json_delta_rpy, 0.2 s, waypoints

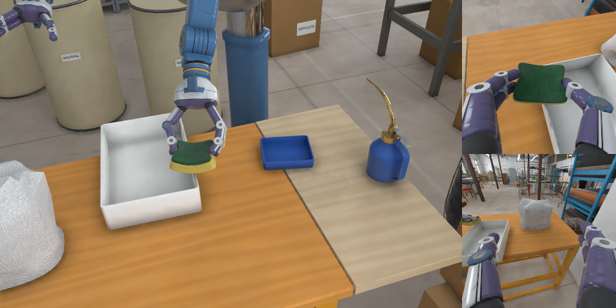R 630 -234 1125, 84 51 -18, 53 -84 9, 126, tips 0 -75 146, 12 74 147, -12 74 147. L 683 281 985, 69 32 -65, 42 -91 0, 67, tips 0 44 146, 12 -38 147, -12 -42 147. Camera 1258 711 1537, -67 -40 -63, -48 88 -5

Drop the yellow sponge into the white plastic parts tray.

{"right": {"position": {"x": -0.3, "y": 0.6, "z": -0.3}, "rotation": {"roll": 0.0, "pitch": 0.1, "yaw": 0.1}, "index": {"index_x": 0.0, "index_y": -0.1, "index_z": 0.0}, "middle": {"middle_x": 0.0, "middle_y": -0.1, "middle_z": 0.0}}, "left": {"position": {"x": 3.4, "y": -6.3, "z": -0.4}, "rotation": {"roll": 0.2, "pitch": -0.3, "yaw": -0.5}, "grip": 0.41, "thumb": {"thumb_x": 0.0, "thumb_y": -4.2, "thumb_z": -0.1}, "index": {"index_x": 0.0, "index_y": 2.1, "index_z": -0.1}, "middle": {"middle_x": 0.0, "middle_y": 5.0, "middle_z": -0.3}}}
